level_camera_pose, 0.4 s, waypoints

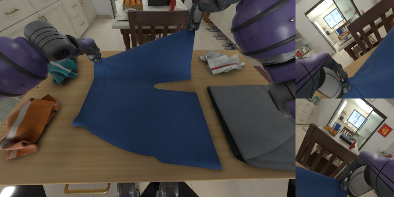R 176 176 474, 0 95 30, -2 -30 95, 0, tips 15 49 121, 23 60 126, 4 60 126, -12 53 122. L -235 284 424, -1 96 30, 2 30 -95, 0, tips 18 -46 121, 22 -62 126, 4 -58 124, -12 -54 122. Base. Head 0 54. Camera 1118, 0 81 58, 100 0 0
R544544368500595530498470595000t500500500i500500500m500500500r500500500 L441571356499596530502530405000t500500500i500500500m500500500r500500500 B500500500 E500500

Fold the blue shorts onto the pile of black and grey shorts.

Rt505531480i496474487m501486493r500501500 Lt503469481i497529487m500511495 B487500500
